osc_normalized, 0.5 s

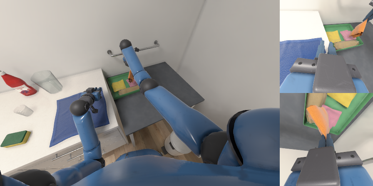R 754 -64 990, 21 -16 -97, 67 74 2, 6. L 557 197 999, 88 -13 -47, -14 -99 0, 16. Base. Head -10 52. Camera 104 -13 1488, 60 -11 -79, -17 -98 0

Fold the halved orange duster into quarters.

[-0.029, -0.015, 0.023, 0.049, 0.018, -0.143, 0.85, 0.000, 0.000, 0.000, 0.000, 0.000, 0.000, 0.66, 0.000, 0.000, 0.000, 0.000, 0.000]
